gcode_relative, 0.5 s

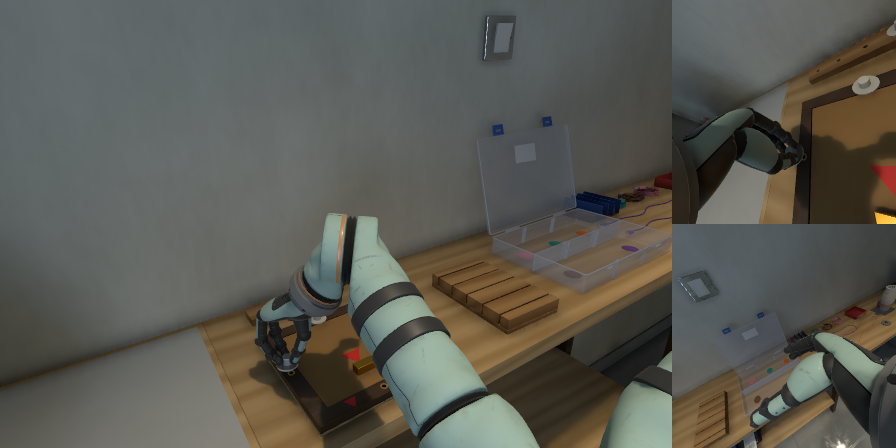R 375 -83 382, 23 78 -58, 88 -42 -22, 81, tips 13 -10 103, 18 89 104, 3 90 105. L 341 672 47, 1 1 -100, -51 -86 -1, 5, tips 12 -30 104, 20 -47 106, 5 -48 105. Base. Camera -121 669 413, 92 -14 -37, -17 -98 -5

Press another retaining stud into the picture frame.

T2 G91 G1 X0.3 Y-1.6 Z-6.2 A0.0 B0.0 C0.0 S0.0
